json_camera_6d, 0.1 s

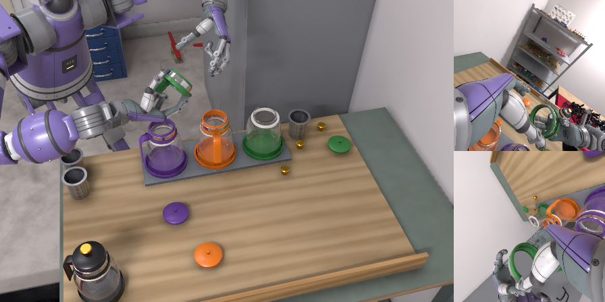R -131 -162 1187, 63 -78 6, 54 49 68, 75, tips 15 3 124, 24 92 125, 6 93 125, -10 42 57. L -75 -231 1188, -63 78 -2, -74 -60 30, 96, tips 15 9 124, 24 -104 125, 6 -103 125, -10 -40 66. Base. Camera 1125, 0 -67 -74
{"right": {"position": [-0.131, -0.162, 1.187], "rotation": [0.562, 0.395, -0.727, 0.541, 0.489, 0.684], "gripper": 0.075, "thumb": [0.015, 0.003, 0.124], "index": [0.024, 0.092, 0.125], "middle": [0.006, 0.093, 0.125], "ring": [-0.010, 0.042, 0.057]}, "left": {"position": [-0.075, -0.231, 1.188], "rotation": [-0.216, -0.204, -0.955, -0.745, -0.598, 0.296], "gripper": 0.096, "thumb": [0.015, 0.009, 0.124], "index": [0.024, -0.104, 0.125], "middle": [0.006, -0.103, 0.125], "ring": [-0.010, -0.040, 0.066]}, "base": [0.000, 0.000, 0.000]}

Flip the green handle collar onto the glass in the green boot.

{"right": {"position": [-0.132, -0.165, 1.184], "rotation": [0.544, 0.403, -0.736, 0.560, 0.479, 0.677], "gripper": 0.060, "thumb": [0.016, 0.032, 0.123], "index": [0.023, 0.077, 0.126], "middle": [0.006, 0.079, 0.124], "ring": [-0.010, 0.042, 0.057]}, "left": {"position": [-0.075, -0.231, 1.188], "rotation": [-0.216, -0.204, -0.955, -0.745, -0.598, 0.296], "gripper": 0.096, "thumb": [0.015, 0.009, 0.124], "index": [0.024, -0.104, 0.125], "middle": [0.006, -0.103, 0.125], "ring": [-0.010, -0.041, 0.065]}, "base": [0.000, 0.000, 0.000]}
